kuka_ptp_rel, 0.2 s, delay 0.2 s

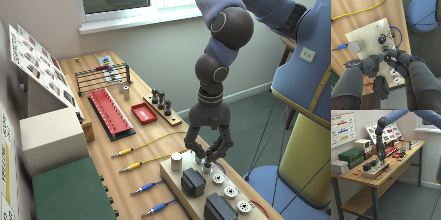R joints 119 7 -113 96 -67 29 18, 725 123 129, -5 2 -100, -94 33 5, 7, tips 0 -15 175, 15 14 177, -15 15 177. Torso joints 586. Base. Camera 1053 537 632, -35 -75 -57, -90 43 -1

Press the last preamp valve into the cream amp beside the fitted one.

PTP_REL {A1 -0.36, A2 -0.29, A3 -0.19, A4 0.46, A5 0.17, A6 -1.51, A7 0.61}
GRIP(0.0)
SET_index({index_x 0.0, index_y 0.0, index_z 1.0})
SET_middle({middle_x 0.0, middle_y 1.0, middle_z 1.0})
